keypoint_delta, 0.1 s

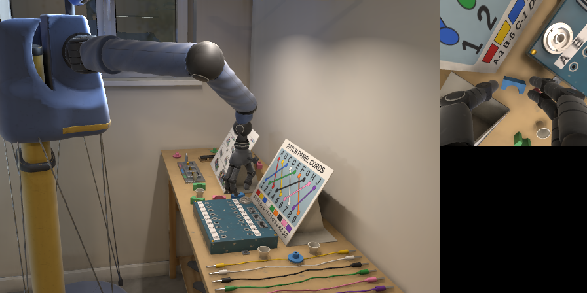R 98 647 1653, 0 100 -1, -72 -1 -70, 60, tips 0 -42 177, 15 41 178, -15 41 178. Base. Camera 1566, 1 27 96, 100 -2 0

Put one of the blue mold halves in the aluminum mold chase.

R500502500503499502496499496t500500500i500500500m500500500
